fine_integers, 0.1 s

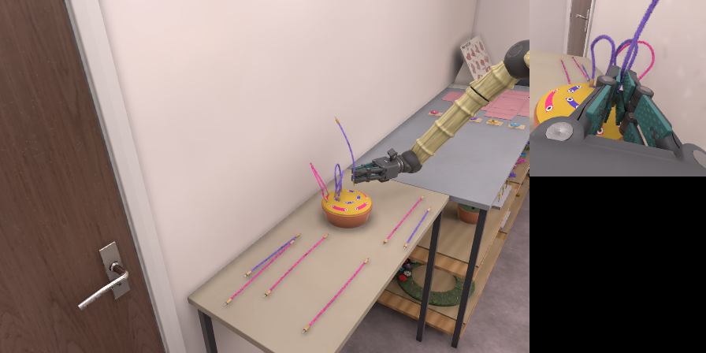R 834 -315 139, 52 85 2, 85 -52 0, 7. Base. Camera 282 864 847, 56 -68 -48, -79 -61 -8
83444,-31524,13883,-15810,-8858,-16142,680,0,0,0

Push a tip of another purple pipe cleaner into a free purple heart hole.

84471,-29785,13192,-15787,-8723,-16239,0,-1,0,-5
